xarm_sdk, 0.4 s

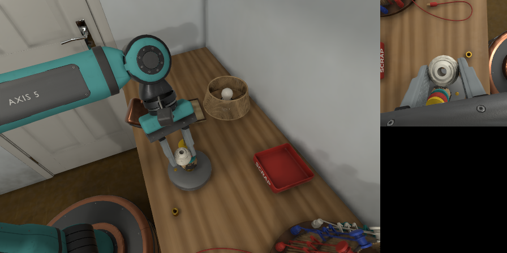R 499 74 1041, 19 -42 -89, -92 -39 -1, 41. Camera 518 -183 1441, 2 65 -76, 99 -12 -7
arm.set_servo_cartesian([499.0, 73.5, 1041.2, -179.6, -27.6, -67.0])
arm.set_gripper_position(314)

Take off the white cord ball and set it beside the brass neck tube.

arm.set_servo_cartesian([491.1, 13.2, 942.7, -179.6, -27.7, -67.0])
arm.set_gripper_position(278)
